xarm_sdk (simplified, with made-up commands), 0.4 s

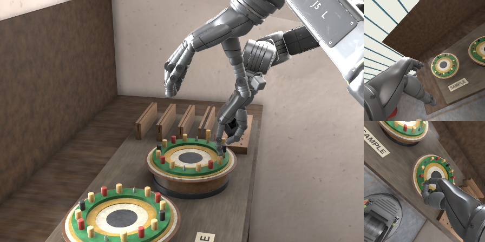R 359 -20 140, -36 -6 -93, 92 11 -37, 0, tips 33 78 94, 30 108 122, 5 40 64, -10 37 59, -22 37 55. L 414 319 394, 0 0 -100, -100 5 0, 96, tips 15 12 123, 21 -106 124, 4 -106 125, -13 -107 122, -28 -104 102. Base. Camera 347 998 620, 15 -91 -39, -99 -16 0
right.set_servo_cartesian([359.4, -19.9, 140.4, -158.3, 1.1, 97.4])
right.set_gripper_position(0)
right.move_thumb(33.1, 78.1, 94.2)
right.move_index(30.5, 108.1, 121.5)
right.move_middle(5.4, 39.9, 64.2)
right.move_ring(-9.8, 37.3, 59.2)
right.move_little(-22.1, 37.4, 54.7)
left.set_servo_cartesian([414.1, 319.4, 393.8, 179.9, -0.2, -92.8])
left.set_gripper_position(850)
left.move_thumb(15.1, 12.0, 123.1)
left.move_index(21.1, -105.7, 124.2)
left.move_middle(4.0, -106.2, 125.3)
left.move_ring(-12.5, -106.9, 121.5)
left.move_little(-28.1, -104.4, 102.2)
base.move(0.0, 0.0, 0.0)

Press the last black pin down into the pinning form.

right.set_servo_cartesian([355.7, -36.4, 166.5, -157.4, 1.2, 97.5])
right.move_index(28.7, 110.0, 121.5)
right.move_middle(5.4, 39.9, 64.1)
right.move_ring(-9.8, 37.3, 59.1)
right.move_little(-21.7, 37.1, 55.1)
left.set_servo_cartesian([413.9, 319.1, 394.0, 180.0, -0.2, -92.9])
